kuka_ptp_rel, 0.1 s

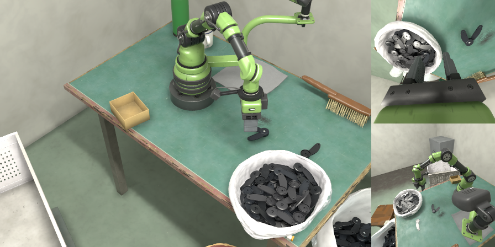R joints -24 41 78 -18 66 -81, 357 160 202, 8 3 -100, -100 5 -8, 43. Camera 1303 -21 1165, -70 -1 -71, 3 100 -4

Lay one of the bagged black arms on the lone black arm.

PTP_REL {A1 0.16, A2 1.42, A3 -1.46, A4 0.16, A5 -0.31, A6 -4.14}
